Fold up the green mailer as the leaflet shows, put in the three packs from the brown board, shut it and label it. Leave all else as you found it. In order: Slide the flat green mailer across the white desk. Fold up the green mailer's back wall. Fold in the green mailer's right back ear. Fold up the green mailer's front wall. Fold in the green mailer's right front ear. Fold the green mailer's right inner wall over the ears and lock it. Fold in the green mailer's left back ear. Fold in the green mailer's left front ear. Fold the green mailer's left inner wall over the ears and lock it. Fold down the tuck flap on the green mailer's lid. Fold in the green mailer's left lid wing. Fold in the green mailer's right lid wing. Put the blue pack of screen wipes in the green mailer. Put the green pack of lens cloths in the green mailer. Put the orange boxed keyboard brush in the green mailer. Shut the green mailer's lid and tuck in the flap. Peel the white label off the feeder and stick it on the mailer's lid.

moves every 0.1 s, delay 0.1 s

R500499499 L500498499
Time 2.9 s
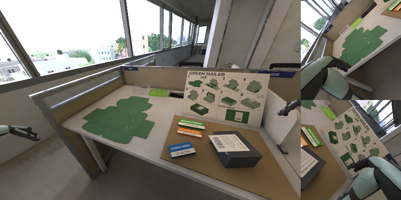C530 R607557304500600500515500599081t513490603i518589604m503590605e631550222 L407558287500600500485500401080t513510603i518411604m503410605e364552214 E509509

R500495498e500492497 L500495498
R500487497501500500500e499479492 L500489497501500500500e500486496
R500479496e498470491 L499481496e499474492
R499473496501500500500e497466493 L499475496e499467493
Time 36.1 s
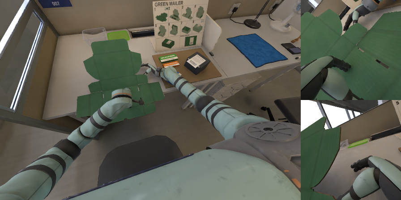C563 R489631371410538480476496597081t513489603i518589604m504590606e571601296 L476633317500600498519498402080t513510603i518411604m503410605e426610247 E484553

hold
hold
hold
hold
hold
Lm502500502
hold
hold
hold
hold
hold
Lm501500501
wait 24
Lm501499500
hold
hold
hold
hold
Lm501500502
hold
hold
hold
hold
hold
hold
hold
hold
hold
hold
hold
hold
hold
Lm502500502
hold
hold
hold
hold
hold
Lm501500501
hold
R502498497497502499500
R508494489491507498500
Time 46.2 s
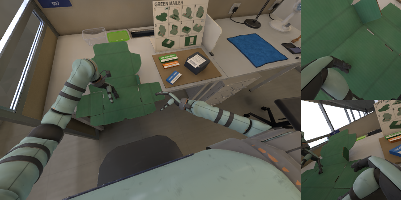C563 R518625303409534477476501597081t513490603i518589604m504590606e618594244 L457625312539563433501427432080t513510603i518413605m504417606e413597258 E484553

R471512443497492512500 Lm498487499
R469514445496491513500 Li499497499m497486499
R467519456497493510500 Li499497499m497485498
R464525471498495506500 Lm497484497
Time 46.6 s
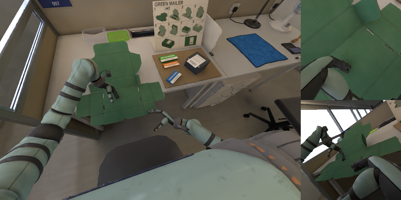C563 R508629281407518467466500594081t513490603i518589604m504590606e606603224 L457624313539563433501427432080t513510603i518412605m504416606e413597259 E484553

R463526485 Li500497499m497483497
R463523496 Lm496482497
R463514504 Lm496481496
R464504510 Lm496480495
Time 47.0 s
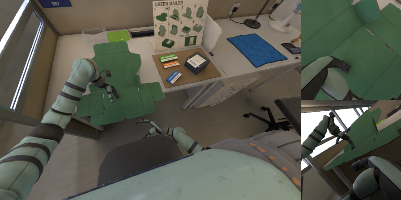C563 R490641274408512462462500593081t513490603i518589604m504590606e587613222 L457624313539563433501427432080t513510603i518411604m504416606e414597259 E484553

R470500511 Li500497499m495479495
R477499509 Lm495478494
R486498505 Lm495477494
Li500497499m495476494
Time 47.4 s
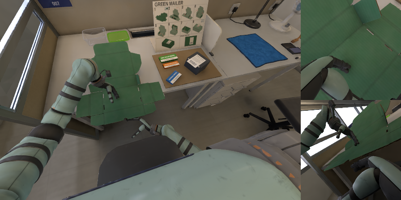C563 R479642277408512462462500592081t513490603i518589604m504590606e581617228 L457624313539563433501427432080t513510603i517411604m504416606e414596259 E484553

Lm495475493
R500499500 Li500497499m495474493
Lm494473492
Lm494472492
Lm494472491
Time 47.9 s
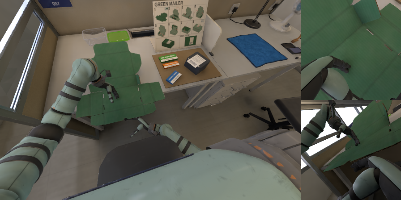C563 R478642278408512462462500593081t513490603i518589604m504590606e580617229 L457624313539563433501427432080t513510603i518409604m503415606e413596259 E484553

Lm494471490
Lm494470490
hold
Li501500500m494469489
L499506498
Lm494468488
Li500501500
Lm494467487
hold
Lm494467486
Lm494466486
Li500500501
hold
Lm495466485
